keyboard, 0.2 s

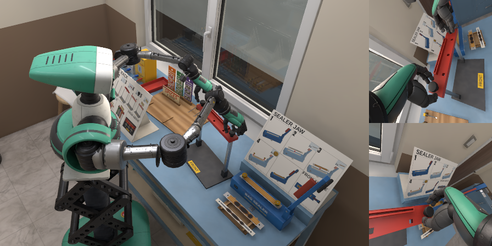R 264 996 1073, 0 100 -1, 99 0 -10, 38, tips 17 20 124, 24 73 125, 6 73 125, -10 40 66, -22 39 59. L 136 996 1289, 0 100 0, -95 0 30, 35, tips 14 -23 124, 23 -73 125, 5 -72 126, -10 -41 59, -22 -40 53. Base. Camera 1317, 3 66 75, 100 -4 0

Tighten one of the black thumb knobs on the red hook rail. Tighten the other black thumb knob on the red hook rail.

R> a2 f1 q24 x2 ring 0 -1 0 L> q3 z2 index 0 3 0 ring 0 0 4 little 0 -1 2
